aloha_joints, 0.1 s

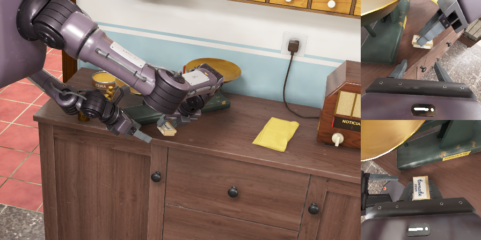R joints 31 60 -45 80 -61 14 40, 490 -281 43, 17 62 -77, 83 -51 -22, 42. L joints 36 -4 -100 77 25 -58 55, 411 -238 29, 68 -37 -63, -49 -87 0, 73. Torso joints 784. Camera -918 -1198 1010, 74 46 -49, 55 -83 6
[0.636, -0.063, -1.753, 1.344, 0.443, -1.006, 0.957, 0.66, 0.533, 1.043, -0.792, 1.394, -1.060, 0.245, 0.700, 0.38, 0.784]

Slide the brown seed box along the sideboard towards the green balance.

[0.626, -0.099, -1.679, 1.244, 0.369, -0.936, 0.961, 0.66, 0.540, 1.034, -0.801, 1.402, -1.079, 0.248, 0.693, 0.36, 0.784]
